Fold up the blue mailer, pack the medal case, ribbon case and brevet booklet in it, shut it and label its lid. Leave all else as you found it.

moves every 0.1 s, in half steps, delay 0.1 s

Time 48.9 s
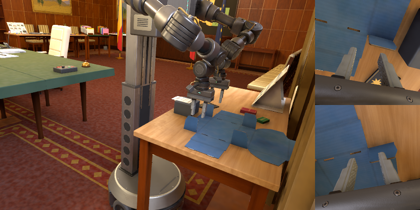C521 R552593469501600500414501552040e514499426 L593592533500600500416500554041e635496572

R518508373500474500500 L622510545500526500500
R509516381500478500500 L610516544500524500500
R499528394500482500500 L595528545500518500500
R487546413500488500500 L572544547499512499500
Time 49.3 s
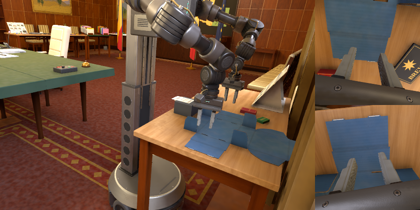C521 R555595445500600500407500538040e507495422 L615595541500600500425500567041e641493588

R477562431 L551560551
R469570444 L538568552
R466572449 L531574553e493532537
R474564461 L523566542
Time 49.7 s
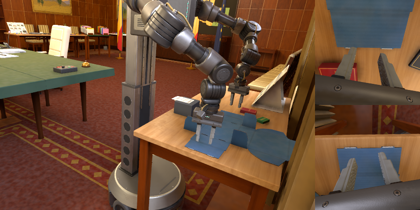C521 R552605433500600501406500534040e503499422 L624605550500600500428500569041e641497595

R489552483 L509552516500500500500
R503534503 L499532496
R508516512 L493514487
R507504513 L492504488
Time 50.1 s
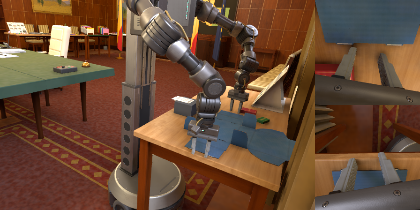C521 R549615429500600500406500534040e503505424 L627615554500600500428500569041e639502597

R507500513 L492500488
R507500510 L493500490
R507500510
R508496512499502493500 L493498490496496496500
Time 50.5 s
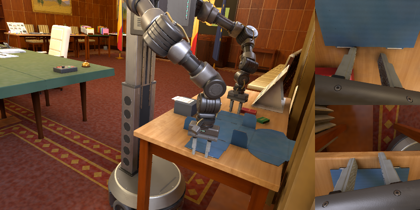C521 R549616430500600499406500535039e504506425 L626616553501600501428500569040e638503596

R508492514493510484500e472494488 L490492487489488488500
R508486517491520479500 L486486485484480483500
R508484520491524476500 L485484484479476481500
R508482520495528477500 L486482485481472485500
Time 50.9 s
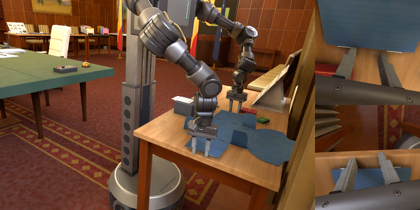C521 R549614431508599493410510543040e497505422 L626614553510599496422510561040e638504599

R508482517499530482500 L488482487485470492500
R509478516503526480500 L489478486483472494500
R511472517504520475500 L489472483475480491500
R515464522501512463500 L487464477466488485500
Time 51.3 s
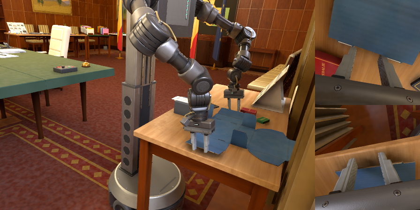C521 R550611432516598488420520557040e492505421 L625612552517598491414520547040e638505602

R519460526498504458500 L484458471461496479500e500500555
R525462529493484457500 L484460466465514475500
R527472532484454466500 L484470463477544470500
R527482532478430477500 L484480463491570470500e499500525
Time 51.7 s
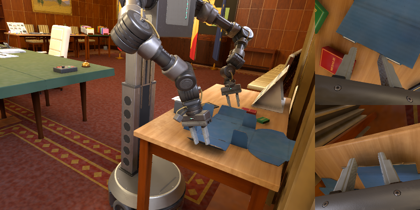C521 R551604434538591485428539557039e478504419 L623604550531591472417540540040e639504612

R526490530478416488500e493486493 L484488463501582475500e498502527
R523494528477412497500e513478490 L484492466506586480500e496504528
R518494525477412502500e527474491 L485494473510588482500e502490514
R512500527477412505500e534476493 L482500478513588482500e509482495
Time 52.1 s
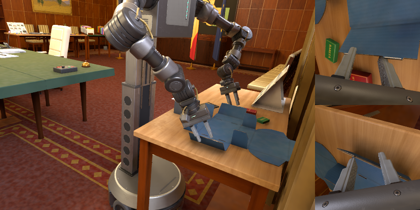C521 R556601439552586497414552502040e477501417 L620601543525586455460552576041e639504618

R509504524476412506500e544478494 L482504481515588481500e508484482
R509516524477416508500e554484499 L482514481516584482500e508488471
R511524523479422506500e562490505 L484524480517580484500e506494456
R512538524481430507500 L485538478516570485500e497510453
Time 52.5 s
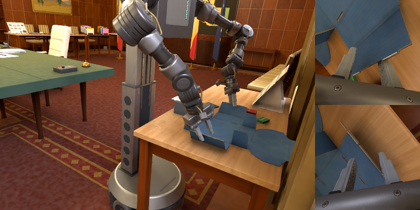C521 R557602443547588510424545454040e483498416 L617602540511588453508546588041e640501615

R512550522483438508500 L486550480514562489500e492522450
R509548519487454507500 L489546486512546492500
R507528510493476504500 L495526491
L497508497
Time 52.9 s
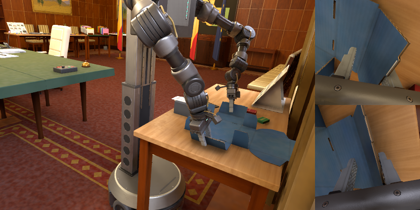C521 R560611448536592518450535421040e497500420 L615611536500592460549535580041e639504605

hold
hold
L500500500500500500500
hold
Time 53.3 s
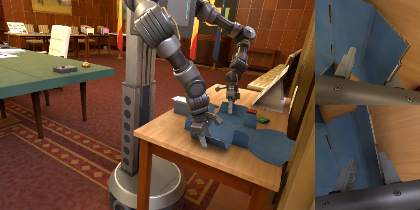C521 R560611448535592518451534420040e497500420 L615611536500592460550535580041e639504605

R501500501500500500460 L500500500500500500460
hold
hold
hold
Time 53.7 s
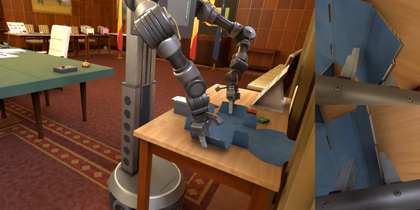C521 R560611448535592518451534420032e497500420 L615611536499592460550535580015e639504605

hold
hold
hold
hold
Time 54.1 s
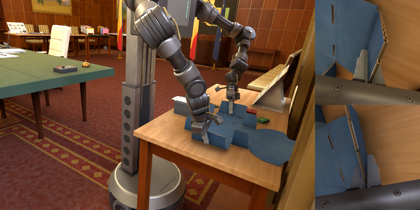C521 R560611449536591519451536420002e497500420 L614611535499591459550536579003e639504605

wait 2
R497492494494500503500 L504494504504500496500
R503472494490500507500 L506474497510500493500
R510454499486500508500 L505454490514500492500
R514446509484500509500 L498444483516500491500
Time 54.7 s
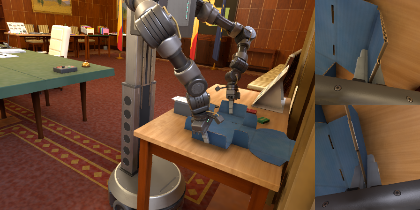C521 R561608448534593515450532419002e499496419 L615608535501593462550532580003e640501601

R516448520484500509500 L488446478516500491500
R520448530484500509500 L480448470516500491500
R523454536486500511500 L477454464516500491500
R524460540487500510500 L473462460516502491500e486470401
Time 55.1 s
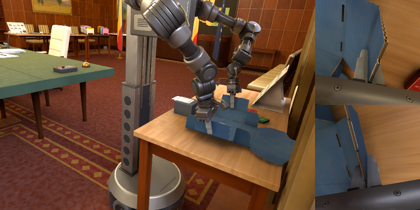C521 R563599451529596506449521417002e505491419 L613599532507595471551522583003e641496593

R528466545486500508500 L473468454516502491500e476472393
R531474548486500508500 L470474451514502489500e469476392
R534482551484500509500 L469480450516500491500
R532490555486500511500 L466488449514500492500
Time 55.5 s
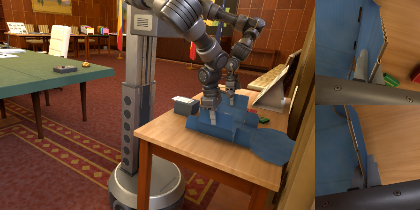C521 R569593460522597496447509415002e522487427 L608593523513597482553509585003e635490569

R530492549488500508500 L470494454513500493500
R518496530 L480498470
R508498512
hold
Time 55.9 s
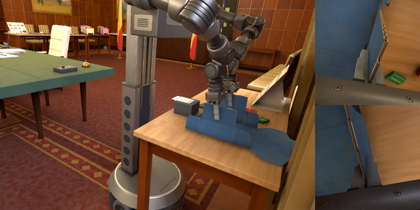C521 R573591467517598489447500415002e531487434 L603592516517598489553500585003e629490558

hold
R500500503500500500500
hold
R500500500501500499540 L501498501497500500540
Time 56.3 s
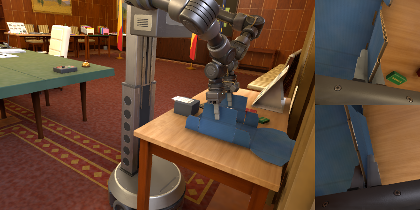C521 R573591467517598489447500415002e532487434 L603592515517598489553500585003e629490558

R502498493504500496540 L506498503494500503540
R499496484509498495540 L510496507490500504540
R498496480510498493540 L514496512487498507540
R494498476514498492540 L518496522484498509540
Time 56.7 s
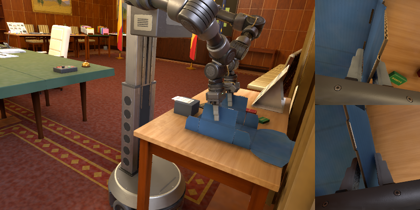C521 R573591466519598491448503415034e529487432 L604591516516598486553503585024e631490561

R485498467522500488532e424496451 L524490535478500515540
R476486457526500484500 L531474548473500518528
R469456450525500482500 L535440558473498518500
R463432452523504487500 L527420549478490518500
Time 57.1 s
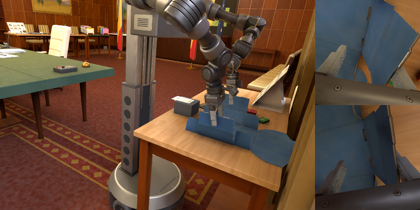C521 R570590459528596506449520416080e510485420 L609588523506596471551522583081e642488587

R457426466520516495500 L505434511489470524500e520460556
R449444490520534506500 L481466471502446534500
R441474519521556519500 L465490437510430543500
R437496538523570528500e496496498 L457502425514422547500
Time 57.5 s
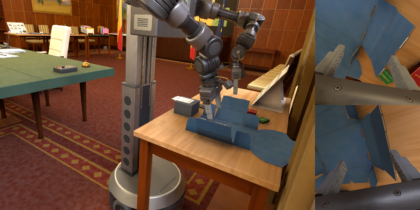C521 R563578454531594514442530425080e498479414 L610577526499594465531533589081e644483594

R433506552525578532500e507502502 L454508422516418549500
R433506557525580532500 L453514424514418547500
R432506562523580533500 L449532419513418543500
R433512563519578532500 L446554416512420536500
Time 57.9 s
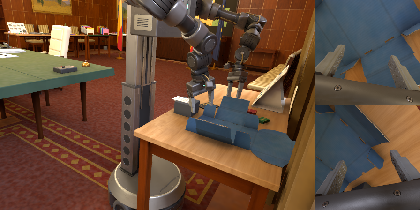C521 R551578462521597516409525467080e497479414 L602579511486594470472525593081e640488580

R436530569509572530500 L445576412512420530500
R440548576496568528500e574550535 L449588414511426526500e431582433
R445560585488562528500e606562557 L456598424508440520500e427580440
R448566588485558528500e618570576 L465606440505458514500e426576451
